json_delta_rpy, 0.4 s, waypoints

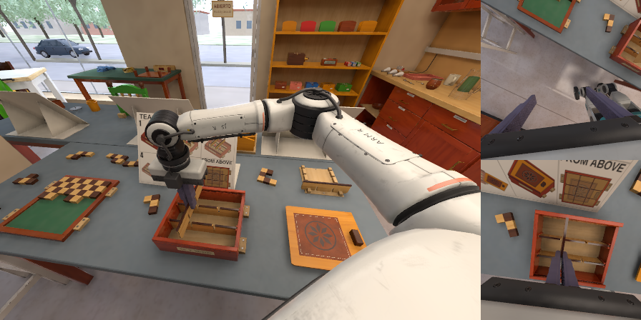R 473 -46 115, 0 0 -100, -59 -81 0, 4. L 366 385 317, 0 0 -100, 0 -100 0, 128. Base. Head -29 40. Camera 145 -41 534, 67 -37 -64, -48 -88 0

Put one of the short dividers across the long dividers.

{"right": {"position": {"x": 2.6, "y": -1.0, "z": -17.4}, "rotation": {"roll": 0.1, "pitch": -0.1, "yaw": -0.1}, "grip": 0.00}, "left": {"position": {"x": -0.1, "y": 0.0, "z": -0.3}}, "base": {"forward": 0.0, "left": -0.1, "turn_left": 0.0}}
